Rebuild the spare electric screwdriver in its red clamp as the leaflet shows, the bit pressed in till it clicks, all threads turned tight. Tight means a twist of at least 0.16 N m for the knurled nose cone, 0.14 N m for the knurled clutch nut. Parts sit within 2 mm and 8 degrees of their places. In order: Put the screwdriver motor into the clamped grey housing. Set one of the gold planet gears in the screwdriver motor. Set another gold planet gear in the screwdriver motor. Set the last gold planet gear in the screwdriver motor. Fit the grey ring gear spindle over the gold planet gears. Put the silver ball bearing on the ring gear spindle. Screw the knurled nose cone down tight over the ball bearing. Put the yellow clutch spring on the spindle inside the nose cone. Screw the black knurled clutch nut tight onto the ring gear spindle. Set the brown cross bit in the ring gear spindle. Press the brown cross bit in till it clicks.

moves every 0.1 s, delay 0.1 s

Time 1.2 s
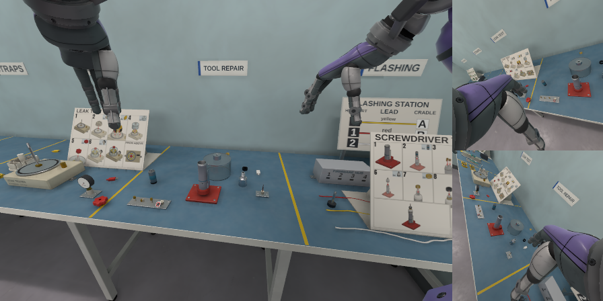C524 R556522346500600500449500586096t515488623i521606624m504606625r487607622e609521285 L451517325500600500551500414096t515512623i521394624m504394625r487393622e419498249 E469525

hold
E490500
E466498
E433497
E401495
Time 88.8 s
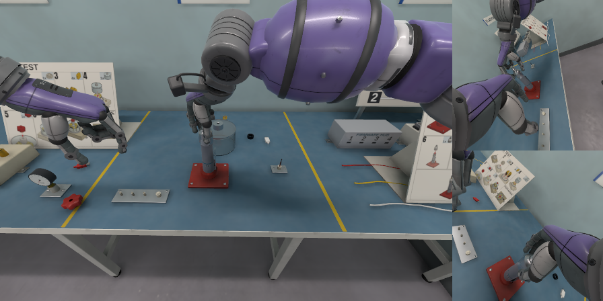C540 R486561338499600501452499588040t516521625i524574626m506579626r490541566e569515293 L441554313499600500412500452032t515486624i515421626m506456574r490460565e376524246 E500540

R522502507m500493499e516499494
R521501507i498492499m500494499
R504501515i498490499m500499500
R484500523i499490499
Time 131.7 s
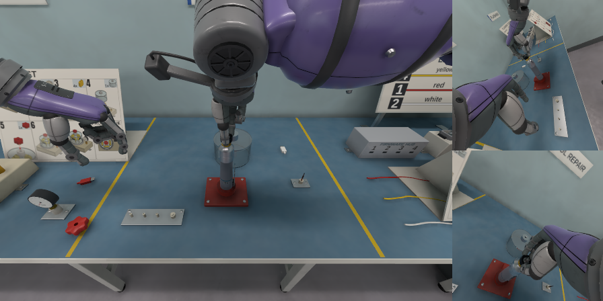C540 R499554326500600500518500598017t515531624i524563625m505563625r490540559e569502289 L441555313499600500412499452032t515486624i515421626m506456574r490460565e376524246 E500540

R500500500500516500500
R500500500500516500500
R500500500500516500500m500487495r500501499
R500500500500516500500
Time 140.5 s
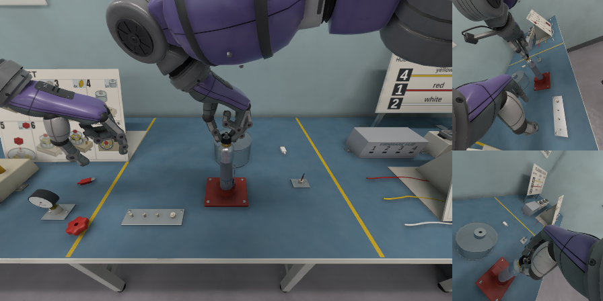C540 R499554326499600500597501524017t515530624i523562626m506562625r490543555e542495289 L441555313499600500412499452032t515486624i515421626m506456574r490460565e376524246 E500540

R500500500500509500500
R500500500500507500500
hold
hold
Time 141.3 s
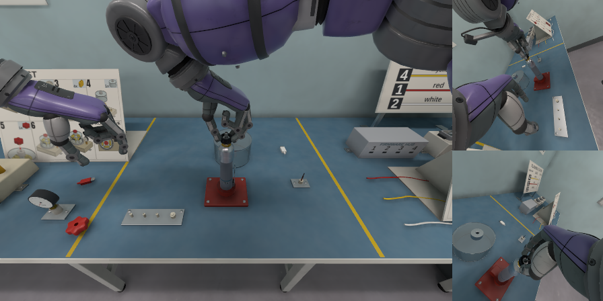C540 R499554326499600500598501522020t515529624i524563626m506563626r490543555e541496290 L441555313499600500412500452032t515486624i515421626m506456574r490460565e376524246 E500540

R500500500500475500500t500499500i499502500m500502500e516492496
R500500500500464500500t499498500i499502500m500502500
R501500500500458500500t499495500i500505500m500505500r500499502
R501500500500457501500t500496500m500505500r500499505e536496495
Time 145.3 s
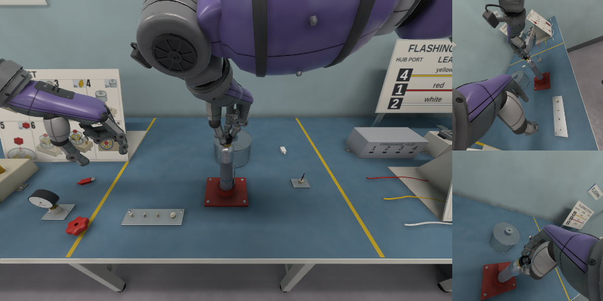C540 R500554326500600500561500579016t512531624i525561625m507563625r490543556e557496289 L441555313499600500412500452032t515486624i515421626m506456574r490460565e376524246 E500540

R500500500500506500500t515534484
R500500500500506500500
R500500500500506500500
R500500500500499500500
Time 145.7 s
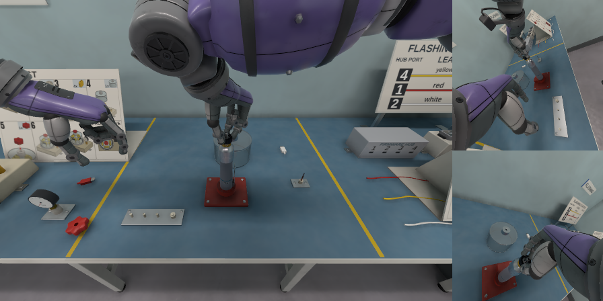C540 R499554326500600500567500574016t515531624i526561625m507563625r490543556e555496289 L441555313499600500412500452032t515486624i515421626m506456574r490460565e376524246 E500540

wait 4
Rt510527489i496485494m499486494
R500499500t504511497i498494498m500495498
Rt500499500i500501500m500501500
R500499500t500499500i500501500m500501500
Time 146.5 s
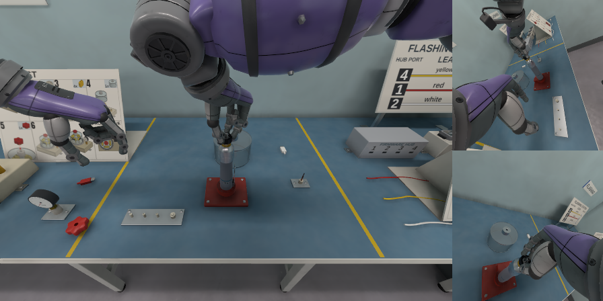C540 R499554326500600500565500576017t516530624i526562625m506563625r490543556e556496289 L441555313499600500412500452032t515486624i515421626m506456574r490460565e376524246 E500540

R500498500t501499500i500502500m500501500
R500496500t501499500i500502500m500502500
R500491500t500496500i500505500m500505500r500500501
R501487500t500491500i499510500m500510500r500499505
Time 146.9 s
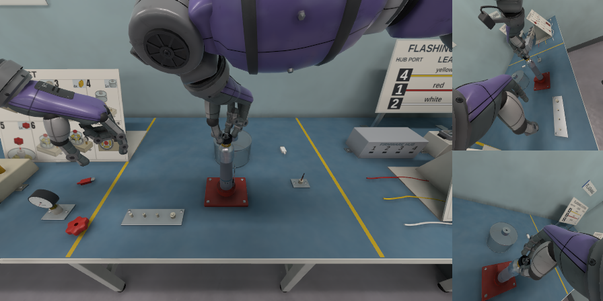C540 R499552326500600500565500576023t516528624i526565626m507566626r490543556e556495289 L441555313499600500412500452032t515486624i515421626m506456574r490460565e376524246 E500540

R506484501t500487500i499514500m500513500r500497506
R510484502t500490500i498510500m500509500r500498507
R511492502r500499505
R510500501
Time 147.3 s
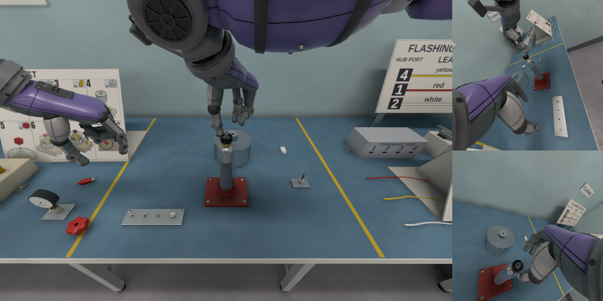C540 R502546326499600500565500576049t515515624i524579626m507579626r490540563e559493287 L441555313499600500412500452032t515486624i515421626m506456574r490460565e376524246 E500540

R506503501r500500502
hold
hold
hold
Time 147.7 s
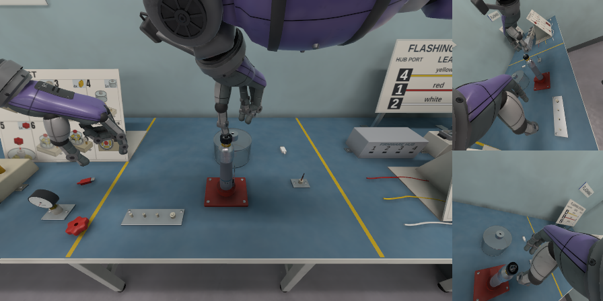C540 R504547327500600500565500576050t515514624i524579626m507579626r490540566e561493287 L441555313499600500412500452032t515486624i515421626m506456574r490460565e376524246 E500540

hold
Rt500497501i499504501m499495498
Rt500490501i497513501m498479487
Rt500481500i495518500m499467468
Rt500479498i494520497m500474459
Rt500485498i495513497m501487469
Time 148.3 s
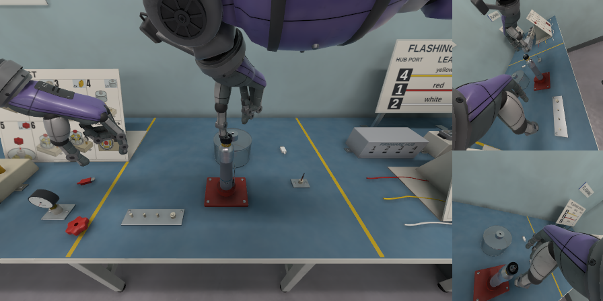C540 R504547327500600500565500576056t515503626i521592627m505556609r490540566e560493287 L441555313499600500412500452032t515486624i515421626m506456574r490460565e376524246 E500540

Rt500492498m501497482
hold
Rt500499500i499500500
R501501500t500503501i499498501m500500499
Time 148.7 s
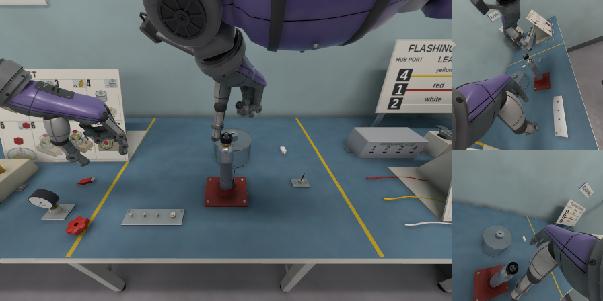C540 R504547327500600500565500576072t515488623i516606624m506543575r490540566e560493287 L441555313499600500412500452032t515486624i515421626m506456574r490460565e376524246 E500540

R507504501500496500500t500508502i500492502
R515509503500490500500t500513501i500489501
R523514504500485500500t500512500i500487499e533507494
R529517505500482500500t500509497i500489493e541510491
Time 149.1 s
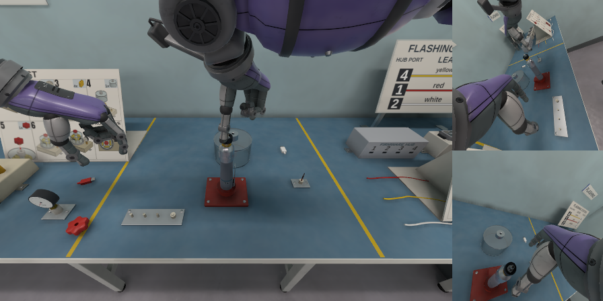C540 R509549327500600500557500582055t515499625i515595626m506543575r490540566e569496286 L441555313500600500412500452032t515486624i515421626m506456574r490460565e376524246 E500540

R535521506500481500500t500508492i500488485e547516488
R539525507500481500500t501511485i501489485
R540527507500481500500t500510485i501490490
R541527507500481500500t500510490i501490496
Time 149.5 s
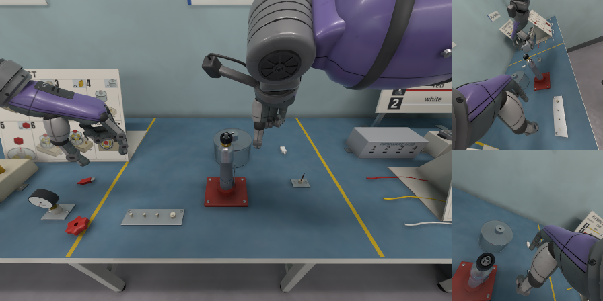C540 R522558330500600500536500593036t516511616i516579611m506543575r490540566e584501282 L441555313500600500412500452032t515486624i515421626m506456574r490460565e376524246 E500540

R540527507500482500500t501511496i501494499e543525474
R539528507500481500500t501506499i501495500e538524472
R539530506500481500500e533523471
R537530506500482500500i500498500
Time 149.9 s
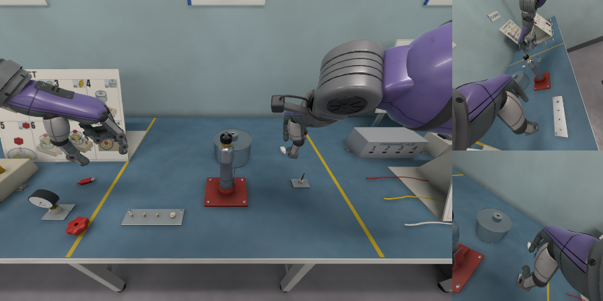C540 R541571333500600500504500600018t517523607i517569608m506543575r490540566e607515267 L441555313500600500412500452032t515486624i515421626m506456574r490460565e376524246 E500540

R533529506500485500500
R528527505500490500500t500502500
R519524503500495500500t500501499i500498499m500500499
R511521502t500504498i501495498m500500497r500501498
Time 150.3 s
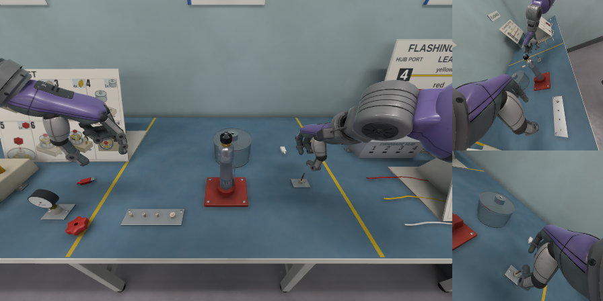C540 R555583335500600499485500599017t517524607i517568608m506543575r490540566e613523260 L441555313499600500412500452032t515486624i515421626m506456574r490460565e376524246 E500540

R505516501t500501500i500499500m500501500r500500501
R502511500t500501501i499502501m500500501r500500501
R500506500i499503501
hold
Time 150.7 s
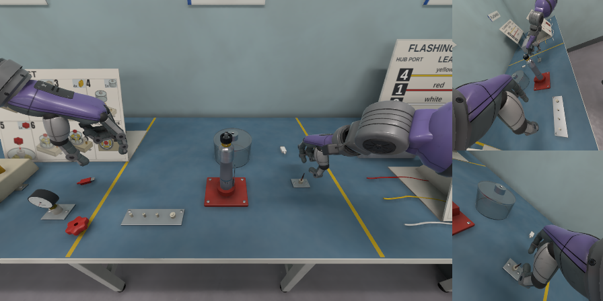C540 R557590335500600499484500599014t517526606i517567607m506544574r490540566e614525260 L441555313499600500412500452032t515486624i515421626m506456574r490460565e376524246 E500540

hold
hold
R500504500t501505500i501495500
R501509500
R501515500i500495500
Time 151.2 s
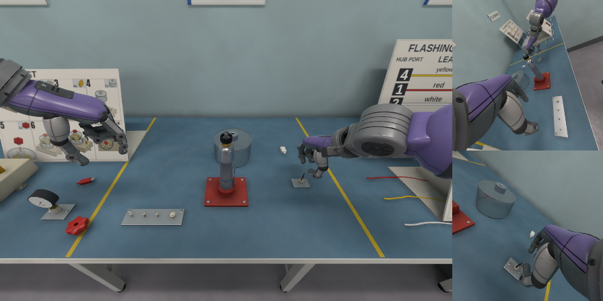C540 R557591335500600500485500599011t517529607i518565608m506543574r490540566e614526260 L441555313499600500412500452032t515486624i515421626m506456574r490460565e376524246 E500540

R500518500i500495500
R500517500501499500500t500501500i501495500e498504503
R500515500t500502500i501495500
R500510500t500503500i501495500
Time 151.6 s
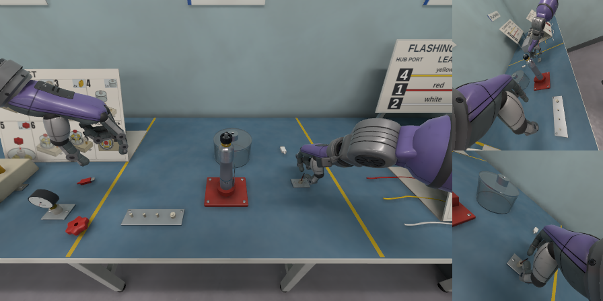C540 R557599335500600500484500599005t518532607i518559608m506543574r490540566e613528261 L441555313499600500412500452032t515486624i515421626m506456574r490460565e376524246 E500540

R500507499t500504500i500495500
Ri500495500
Rt500503500i501495500
R500500500t500503500
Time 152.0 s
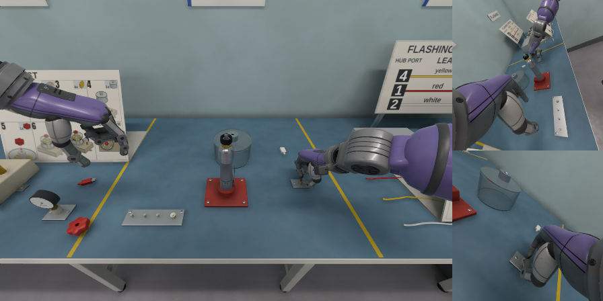C540 R557601335500600500484500599000t518536607i519554608m506543574r490540566e613529261 L441556313499600500412499452032t515486624i515421626m506456574r490460565e376525246 E500540

Rt500499499i500499499
Rt500501498i500498498m500500499r500500499
Rt500502498m500500497r500500497
R500499500t500503499i500497499e500503500 Le500504500
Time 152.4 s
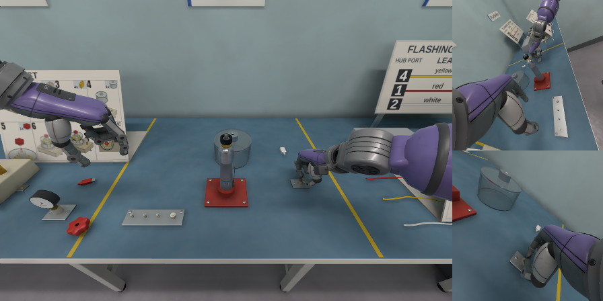C540 R557601335500600500484500599000t518536606i519552607m506543573r490540566e613529261 L441556313499600500412500452032t515486624i515421626m506456574r490460565e376525246 E500540

R500494500m500500497r500500497
R499487500t500503499m500500497r500500497
R496477500i501497499m500500497r500500497
R491472498i500498499m500500497r500501498
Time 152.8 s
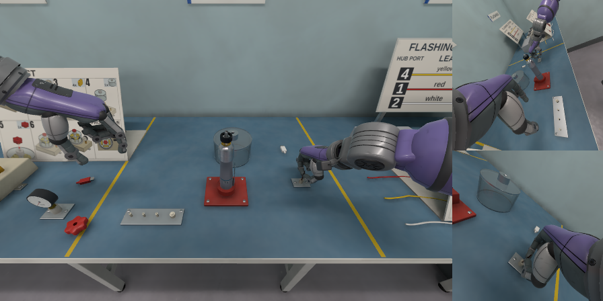C540 R556596335500600500484500599000t517536606i519551608m506543569r490540561e614527260 L441554313499600500412500452032t515486624i515421626m506456574r490460565e376524246 E500540

R480466497500496500500m500500499
R470464496500492500500
R464463495501489501500e490482511
R463462495501486501500e489481511
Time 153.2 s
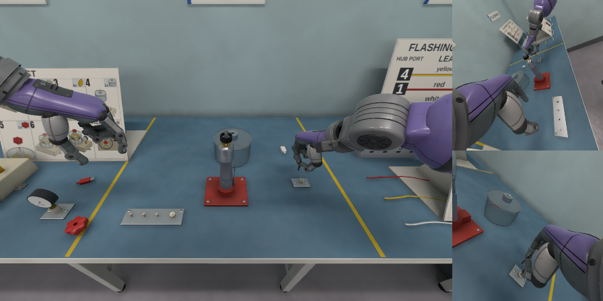C540 R548583334500600501478499598000t517537606i519551608m506543568r490541560e612523262 L441554313499600500412500452032t515486624i515421626m506456574r490460565e376524246 E500540

R462462494501485501500e488480511
R461463494501485502500
R460463494502485502500
R460464494502484501500
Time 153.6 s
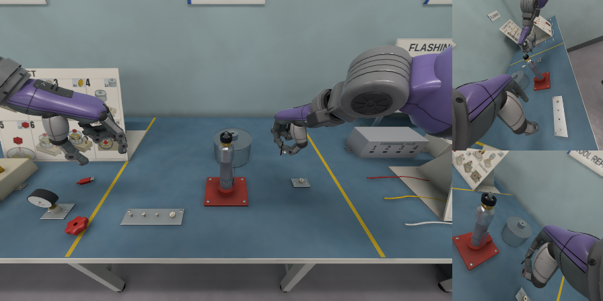C540 R532567332498600502458497591000t517537606i519551608m506543568r490541560e607515267 L441554313499600500412499452032t515486624i515421626m506456574r490460565e376524246 E500540

R459464495502484501500
R460467495502485501500e479483514
R462471495502485502500e480485512
R466475495502486502500
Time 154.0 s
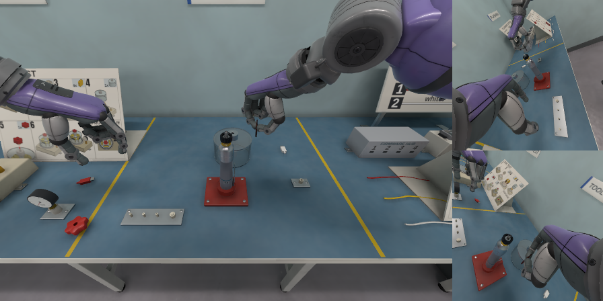C540 R514551329496600505438494578000t517537606i519551608m506543568r490541560e598507274 L441554313499600500412499452032t515486624i515421626m506456574r490460565e376524246 E500540

R470483495502489501500
R476492496501492500500
R485501498
R495507500500499501500
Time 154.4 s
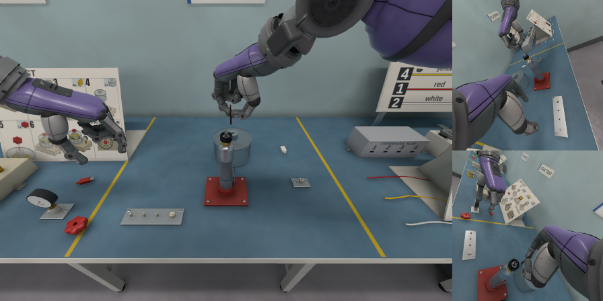C540 R501543327494600506425491566000t517537606i519551608m506543568r490541560e591504279 L441554312499600500412499452032t515486624i515421626m506456574r490460565e376524246 E500540

R500506500
R501503500
hold
hold
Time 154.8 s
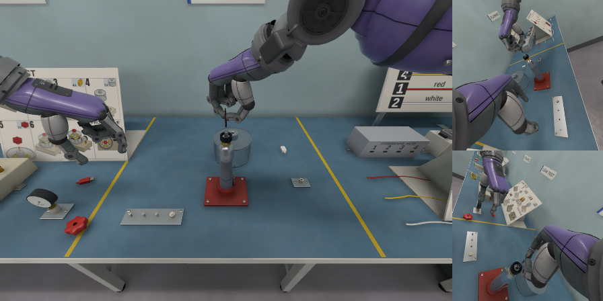C540 R499545327493600506425490565000t517537606i519551608m506543568r490541560e590505279 L441554312499600500412500452032t515486624i515421626m506456574r490460565e376524246 E500540

R501502500499500501500
R501504501498500502500
R501504501497500502500
R500503501497500502500
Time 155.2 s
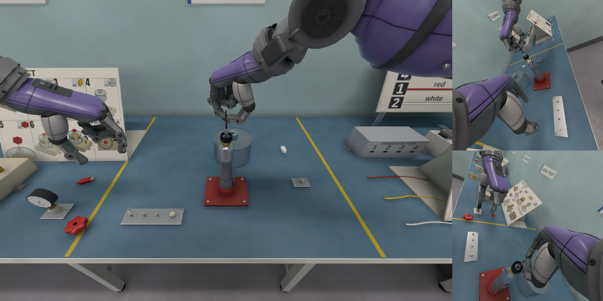C540 R500547327491600504425491565000t517537606i519551608m506543568r490541560e591506280 L441554312499600500412500452032t515486624i515421626m506456574r490460565e376524246 E500540

R500501501498500502500
hold
R500500500
hold
